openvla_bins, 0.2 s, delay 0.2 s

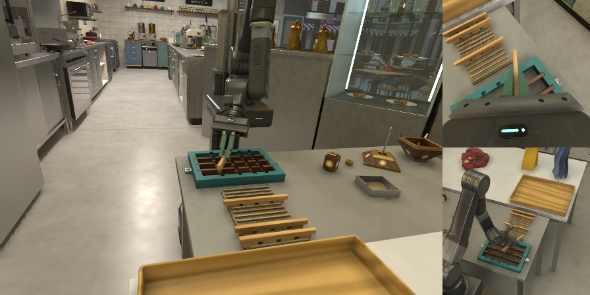R 11 23 789, -20 93 -30, -97 -15 20, 9. Base. Camera 396, 6 -92 -39

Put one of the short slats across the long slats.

123 127 137 130 102 117 0 128 128 128
